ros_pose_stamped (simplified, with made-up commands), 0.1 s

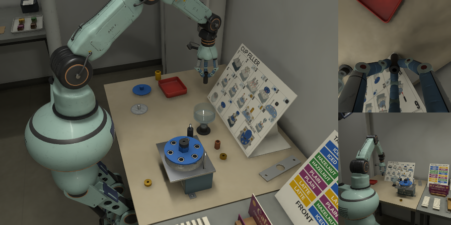R 558 153 930, 0 0 -100, 98 20 0, 16, tips 0 -16 145, 13 8 146, -15 8 146. Base. Camera 35 -1036 1727, 22 75 -62, 96 -29 -2
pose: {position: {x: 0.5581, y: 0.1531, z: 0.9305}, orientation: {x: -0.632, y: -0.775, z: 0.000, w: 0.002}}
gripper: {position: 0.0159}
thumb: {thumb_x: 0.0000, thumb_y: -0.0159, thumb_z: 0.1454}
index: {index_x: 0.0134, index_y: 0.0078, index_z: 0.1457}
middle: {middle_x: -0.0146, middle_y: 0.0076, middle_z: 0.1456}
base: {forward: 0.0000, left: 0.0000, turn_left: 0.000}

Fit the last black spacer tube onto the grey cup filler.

pose: {position: {x: 0.5584, y: 0.1535, z: 0.9304}, orientation: {x: -0.632, y: -0.775, z: 0.000, w: 0.002}}
gripper: {position: 0.0009}
thumb: {thumb_x: 0.0000, thumb_y: -0.0038, thumb_z: 0.1393}
index: {index_x: -0.0009, index_y: -0.0020, index_z: 0.1367}
middle: {middle_x: 0.0019, middle_y: -0.0006, middle_z: 0.1364}
base: {forward: -0.0042, left: -0.0332, turn_left: 0.000}
